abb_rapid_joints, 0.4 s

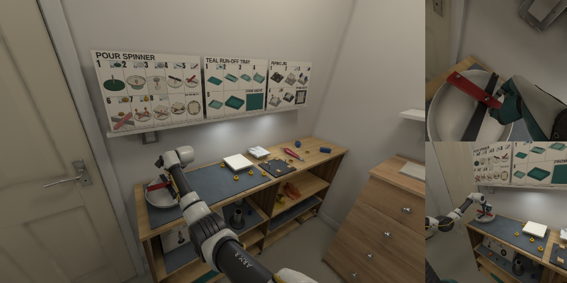R joints 54 7 61 9 -77 2, 691 -280 91, -1 10 -100, 100 -6 -2, 8, tips 15 30 124, 15 63 125, 7 45 62, -10 43 56, -22 42 51. Torso joints 345. Base. Head -38 24. Camera 85 -60 618, 71 -56 -44, -61 -79 2
MoveAbsJ [54.4,7.1,61.1,9.3,-77.2,2.3], vmax, fine, tool0;
g_MoveTo 8.5;
Set_thumb [14.9,30.2,124.1];
Set_index [15.2,62.8,125.1];
Set_middle [6.7,44.6,62.3];
Set_ring [-9.9,43.2,55.6];
Set_little [-21.9,42.2,50.9];
Set_torso [344.9];
Set_base [0.0,0.0,0.0];
Set_head [-37.5,24.0];

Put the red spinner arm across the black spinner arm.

MoveAbsJ [54.9,7.0,61.3,9.2,-77.8,2.3], vmax, fine, tool0;
g_MoveTo 0.0;
Set_thumb [18.1,57.8,112.8];
Set_index [20.2,35.2,113.3];
Set_middle [6.7,44.1,62.6];
Set_ring [-10.2,42.6,55.8];
Set_little [-21.5,42.3,51.0];
Set_base [0.1,-0.2,0.0];
